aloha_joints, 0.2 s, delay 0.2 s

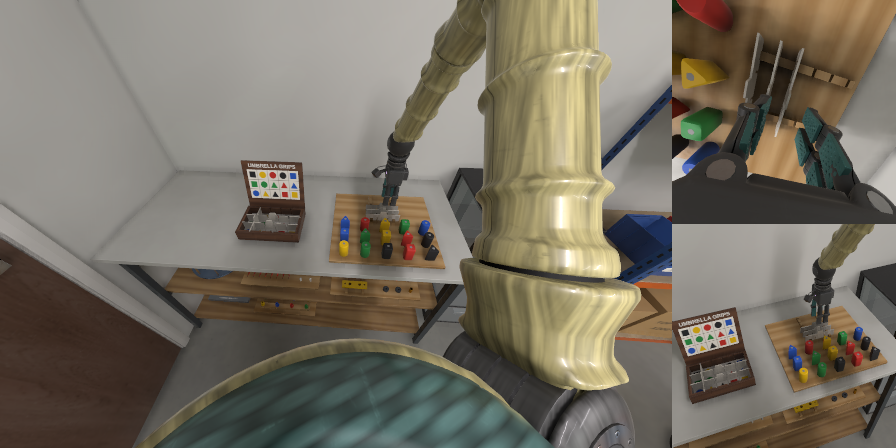R joints 139 21 -16 103 -8 -33 99, 684 -516 87, 0 0 -100, 88 -47 0, 44. Torso joints 611. Base. Head -24 46. Camera 124 -34 661, 64 -28 -72, -41 -91 0
[2.434, 0.362, -0.286, 1.795, -0.139, -0.570, 1.729, 0.39, 0.611, 0.000, 0.000, 0.000, -0.418, 0.799]

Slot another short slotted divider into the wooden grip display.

[2.431, 0.363, -0.285, 1.797, -0.139, -0.566, 1.729, 0.12, 0.611, 0.000, 0.000, 0.000, -0.418, 0.799]
